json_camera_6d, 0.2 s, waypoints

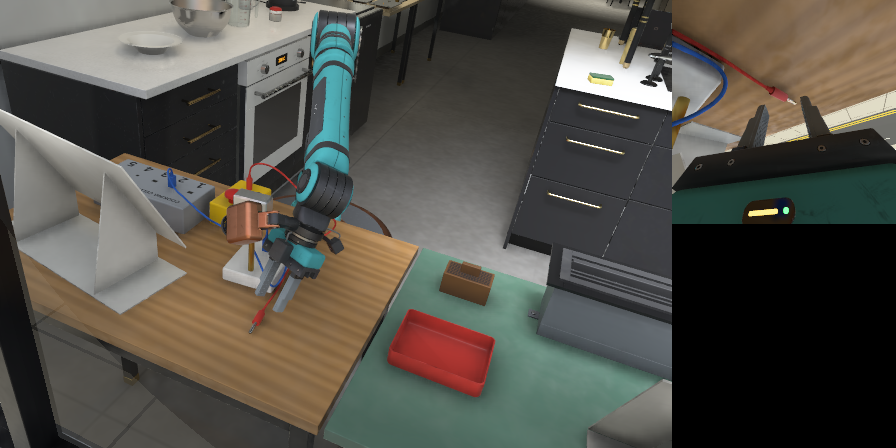R -121 136 1014, -45 88 16, 67 45 -58, 45. Base. Camera 713, 11 -84 -52
{"arm": {"position": [-0.121, 0.136, 1.014], "rotation": [0.584, 0.158, 0.796, 0.674, 0.451, -0.585], "gripper": 0.045}, "base": [0.000, 0.000, 0.000]}

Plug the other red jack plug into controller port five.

{"arm": {"position": [-0.133, 0.148, 1.016], "rotation": [0.522, 0.260, 0.812, 0.681, 0.446, -0.581], "gripper": 0.045}, "base": [0.000, 0.000, 0.000]}
